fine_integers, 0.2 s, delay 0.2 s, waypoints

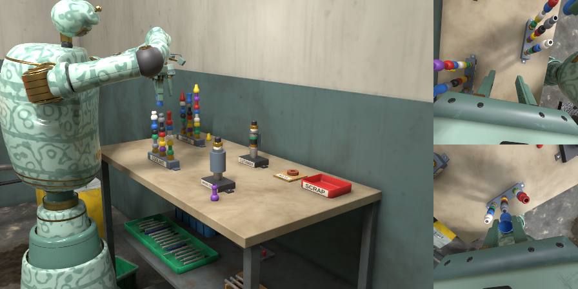R 374 85 1107, -1 -2 -100, 25 -97 2, 25. L 375 283 1093, 17 -29 -94, -87 -50 0, 44. Base. Camera 540 -1540 1347, 3 97 -25, 100 -3 -1
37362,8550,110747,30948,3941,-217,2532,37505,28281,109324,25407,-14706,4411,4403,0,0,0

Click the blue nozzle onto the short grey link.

37575,8968,110438,31037,3971,-164,12,37465,28182,109283,25299,-14609,4561,4404,2,18,-8
